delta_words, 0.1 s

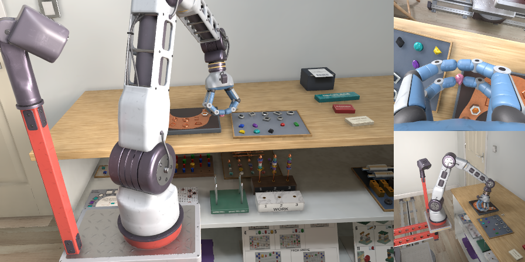R 66 456 1017, 8 94 -33, -98 1 -22, 0, tips 18 -10 128, 18 5 127, -18 14 131, -18 -14 131. Base. Camera 518, -2 45 89, 100 5 0

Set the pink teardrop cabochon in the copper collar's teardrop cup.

R left 66 near 1 cw 7t500500500i500499499m500490495r500509495 B500500500
